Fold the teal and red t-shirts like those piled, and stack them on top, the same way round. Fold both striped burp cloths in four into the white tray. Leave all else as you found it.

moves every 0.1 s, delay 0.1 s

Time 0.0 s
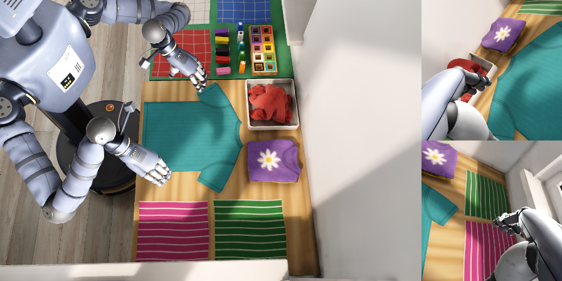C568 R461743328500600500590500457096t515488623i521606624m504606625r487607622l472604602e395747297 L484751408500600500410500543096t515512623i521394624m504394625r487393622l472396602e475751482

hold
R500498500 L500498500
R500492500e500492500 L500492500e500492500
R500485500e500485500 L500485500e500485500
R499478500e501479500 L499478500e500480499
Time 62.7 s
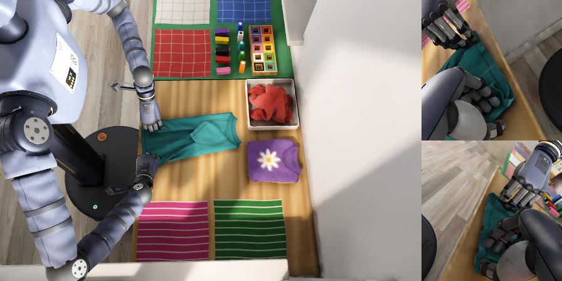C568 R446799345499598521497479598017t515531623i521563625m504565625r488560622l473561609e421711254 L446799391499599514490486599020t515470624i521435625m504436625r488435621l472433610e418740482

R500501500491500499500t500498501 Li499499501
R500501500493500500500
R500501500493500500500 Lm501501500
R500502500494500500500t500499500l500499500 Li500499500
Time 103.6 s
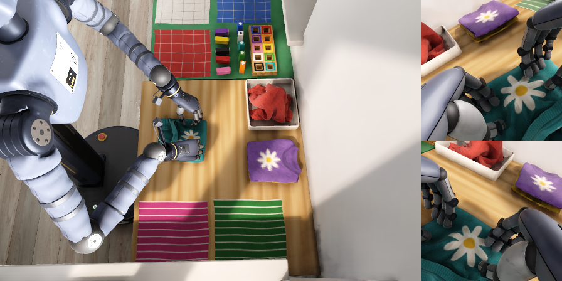C568 R486793365499594535599497512021t515529624i521565625m504565625r487565622l472568609e420738276 L485794388496594466402503521022t515471625i521435625m504435626r488434622l472433609e409750470

R493509501502503501500 L496506501498499502500
R494507501 L497505500
hold
R500501500
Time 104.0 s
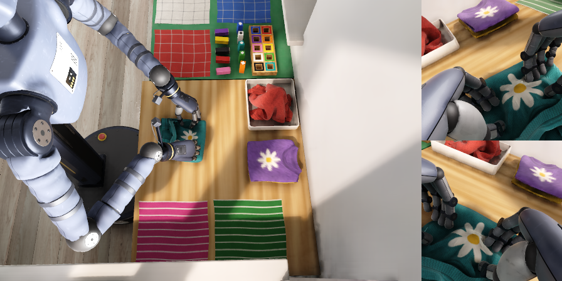C568 R483795366499593538600498507022t515528624i521566625m504565625r487566622l472568609e417740277 L483796388494593463402502519022t515471624i521434625m504434626r488434622l472433609e407750471

R500501500500500501500
hold
hold
hold
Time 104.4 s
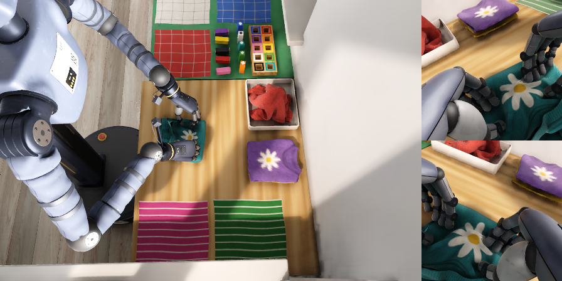C568 R483796366499593538600499507022t515528624i521566625m504565625r487566622l472568609e417740277 L483796388494593463402502520022t515471624i521434625m504434626r488434622l472433609e407750471

Rt500495500i500504500m500505500r500504500l500504500 Lt500504500i500497500m500496500r500496500l501496500
Rt500487500i500513500m500513500r501512500l501512500 Lt500512500i500488500m500488500r500490500l501488500
Rt500480500i500520500m500520500r501522500l499520500 Lt500520500i500480500m500486500r500483500l499480500
Rt500475500i500524500m500524500r501531498l499522497 Lt500525500i500476500m500482500r500477500l500480499
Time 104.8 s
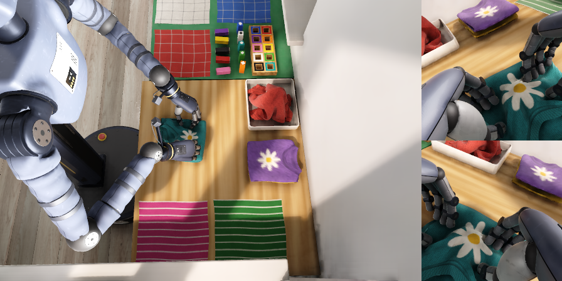C568 R483796366499593538600499507032t515523624i521571625m504571625r488571621l472573609e417740277 L483796388494593463402502520032t515476624i521430626m504429626r488430622l473427609e407750471

Rt500476500i500525500m500522501r501534496l500521494 Lt500523500i500475499m500478500r500478501l500481495
Rt501481499i500518499m500520500r501535493l501515494 Lt501518499i500483499m500477500r500477499l501487495
Rt500488498r500525493l501509495 Lt500513498m500483499l500489494
Ri500503499m500506499r499512496l500504498 Li500495499m500491499
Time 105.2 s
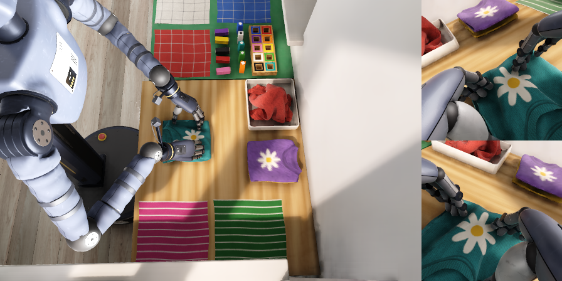C568 R483796366499593538600499507093t515493625i521603625m504600626r489612618l472601604e417740277 L483796388494593463402502520089t515505625i521399625m504403626r488401623l472402605e407750471

Rr499491504
Rr499485507
Rr499486506
hold
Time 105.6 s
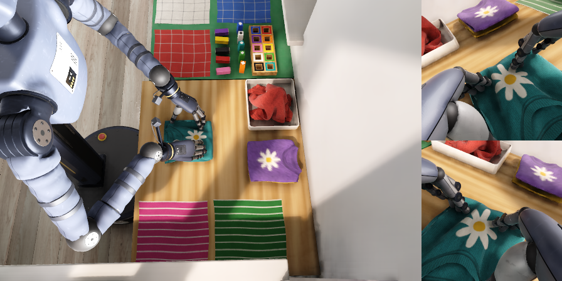C568 R483796366499593538600499507096t515488623i521606624m504606625r488614619l472605602e417740277 L483796388494593463402502519096t515512623i521394624m504394625r487393621l473399604e407750471

Rr500496501
Rr500497501
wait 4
Rr499499500
hold
hold
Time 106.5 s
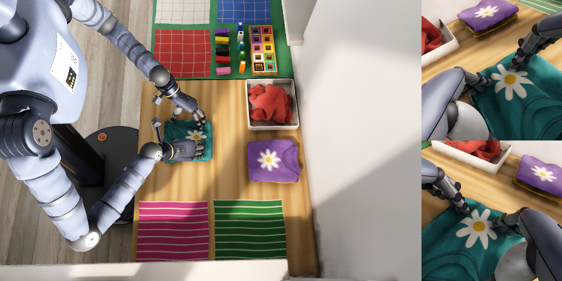C568 R483796366499593538600499507096t515488623i521606624m504606625r487606622l472605602e417740277 L483796388494593463402502519096t515512623i521394624m504394625r487393621l473399604e407750471

Rr500500499
hold
hold
hold
hold
Rr500500501
Rr500501501
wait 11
Rr500499499
hold
hold
hold
hold
Rr500501501
hold
hold
hold
hold
hold
Rr500499500
hold
hold
hold
hold
Rr500500499
hold
hold
Rr500501500
Rr500500501
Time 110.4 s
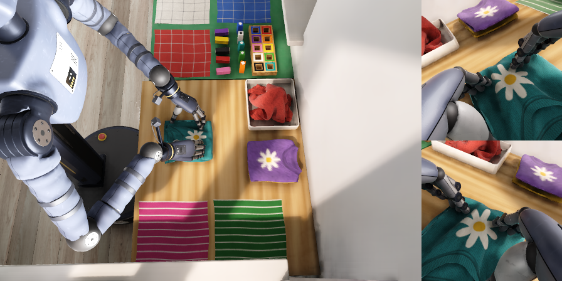C568 R483796366499593538600499507096t515488623i521606624m504606625r488607621l472605602e417740277 L483796388494593463402502519096t515512623i521394624m504394625r487393621l473399604e407750471

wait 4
R500489500499503500500 L499491502501500500500
R500478500497505500500 L498481504502500500500
R499477501496507500500 L498478506502501499500
R499483501496508500500 L498480508502502499500
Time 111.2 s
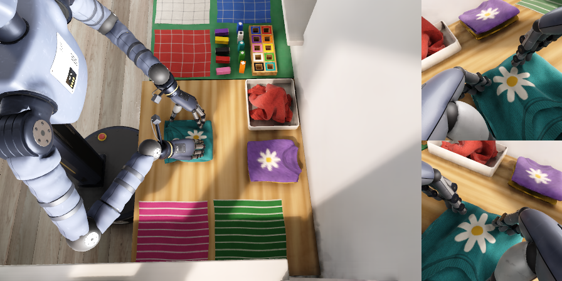C568 R483791365500593536600499503096t515488623i521606624m504606625r488607622l472605602e417740278 L483792389494593465402501519096t515512623i521394624m504394625r487393621l473399604e408749472

R500491502496509500500 L498483513502503499500
R500498503495511500500 L497485517503504500500
R500501505493513501500e502513524 L497486523503505499500e504483526
R500500505492515501500e505514528 L497487529503506499500
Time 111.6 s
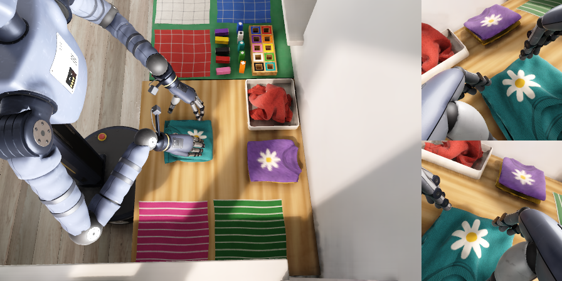C568 R483787366505595530599498489096t515488623i521606624m504606625r488607622l472605602e417744283 L481784394494595468403502523096t515512623i521394624m504394625r487393621l473399604e409746478

R501500507492516502500 L496488533503506499500
R501501507492517502500 L495489535502507499500
R501501507492517503500 L495489535502507498500
R501501507492516503500 L495491535502506499500
